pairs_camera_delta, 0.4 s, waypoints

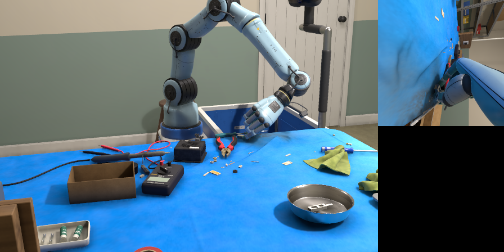R 213 32 1517, -64 60 48, -39 28 -88, 8, tips 17 38 149, 18 76 150, 8 52 88, -12 48 79, -26 46 71. Camera 497, -3 -96 -29

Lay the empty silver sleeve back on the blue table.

position x=+0 y=+1 z=+1 rotation rx=+0.0 ry=+0.0 rz=-0.1 grip=-8 thumb thumb_x=+1 thumb_y=+6 thumb_z=-1 index index_x=+1 index_y=-8 index_z=-1 middle middle_x=+0 middle_y=+0 middle_z=-1 ring ring_x=+0 ring_y=+0 ring_z=+0 little little_x=+0 little_y=+0 little_z=+0
